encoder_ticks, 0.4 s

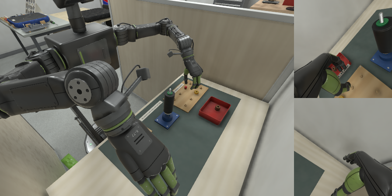R joints 108 36 -90 66 -100 74 -149, 653 -244 310, 0 0 -100, 100 0 0, 96, tips 15 -12 123, 21 106 124, 4 106 125, -13 107 122, -28 104 102. L joints 87 70 -86 110 75 -56 25, 500 287 148, 1 -1 -100, -94 33 -1, 39, tips 15 -20 124, 24 -73 125, 6 -74 125, -10 -40 65, -22 -38 59. Torso joints 326. Base. Camera 739 -344 645, -49 55 -68, 77 64 -3
3278,2454,1023,2794,915,2886,356,96,15,-12,123,21,106,124,4,106,125,-13,107,122,-28,104,102,3037,2846,1070,3305,2896,1407,2335,39,15,-20,124,24,-73,125,6,-74,125,-10,-40,65,-22,-38,59,326,0,0,2048

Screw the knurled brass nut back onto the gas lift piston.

3276,2455,1022,2796,914,2884,357,96,15,-12,123,21,106,124,4,106,125,-13,107,122,-28,104,102,2983,2904,1026,3169,2993,1526,2116,39,15,-20,124,24,-73,125,6,-74,125,-10,-40,66,-22,-39,60,328,0,0,2048
